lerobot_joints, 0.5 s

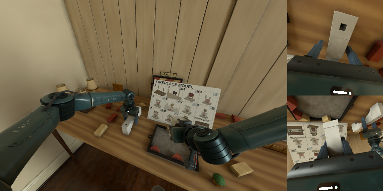R joints 116 34 -127 140 -148 70 -67, 428 -97 183, 76 16 -63, -21 98 0, 37. L joints 85 23 -104 63 -87 74 -154, 574 157 42, 0 -1 -100, 25 97 -1, 72. Torso joints 335. Base. Camera 118 11 535, 85 11 -52, 13 -99 0
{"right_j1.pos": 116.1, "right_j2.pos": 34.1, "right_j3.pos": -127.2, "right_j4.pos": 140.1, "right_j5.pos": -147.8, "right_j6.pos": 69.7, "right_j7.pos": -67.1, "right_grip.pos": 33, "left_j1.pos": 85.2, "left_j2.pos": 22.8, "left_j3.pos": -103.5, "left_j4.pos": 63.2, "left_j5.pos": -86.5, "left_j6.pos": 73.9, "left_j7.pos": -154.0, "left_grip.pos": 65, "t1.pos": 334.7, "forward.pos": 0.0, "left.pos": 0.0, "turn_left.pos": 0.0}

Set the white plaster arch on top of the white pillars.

{"right_j1.pos": 116.1, "right_j2.pos": 34.1, "right_j3.pos": -127.2, "right_j4.pos": 140.2, "right_j5.pos": -147.8, "right_j6.pos": 69.7, "right_j7.pos": -67.1, "right_grip.pos": 1, "left_j1.pos": 85.1, "left_j2.pos": 22.9, "left_j3.pos": -103.5, "left_j4.pos": 63.3, "left_j5.pos": -86.5, "left_j6.pos": 73.9, "left_j7.pos": -153.9, "left_grip.pos": 19, "t1.pos": 334.7, "forward.pos": 0.0, "left.pos": 0.2, "turn_left.pos": 0.0}
